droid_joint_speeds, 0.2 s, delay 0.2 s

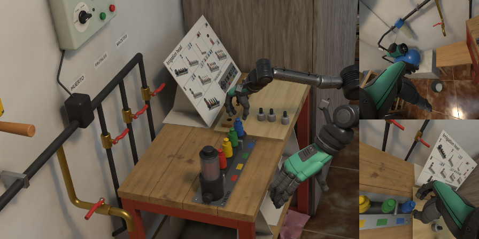R joints 22 27 -9 102 0 -91 54, 533 -350 879, 2 1 -100, 70 -72 1, 35, tips 12 22 124, 24 72 125, 6 72 125, -10 42 58, -22 41 53. L joints 54 86 -36 132 67 -81 55, 428 305 1075, 0 0 -100, -99 -17 0, 96, tips 15 12 123, 21 -106 124, 4 -106 125, -13 -107 122, -28 -104 102. Torso joints 285. Base. Camera 594 1346 1970, 7 -84 -54, -99 -1 -11

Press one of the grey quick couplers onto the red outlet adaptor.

[-0.21, 0.32, 0.49, -0.18, 0.38, 0.37, -0.41, 0.61, 0.002, 0.003, 0.005, 0.000, 0.000, 0.000, 0.000, 0.000, 0.000, 0.000, 0.003, 0.011, -0.004, 0.007, 0.000, -0.01, 0.01, 0.00, -0.01, 0.01, 0.02, -0.01, 0.00, 0.000, 0.000, 0.000, 0.000, 0.000, 0.000, 0.000, 0.000, 0.000, 0.000, 0.000, 0.000, 0.000, 0.000, 0.000, 0.000, 0.000, 0.000, 0.00]
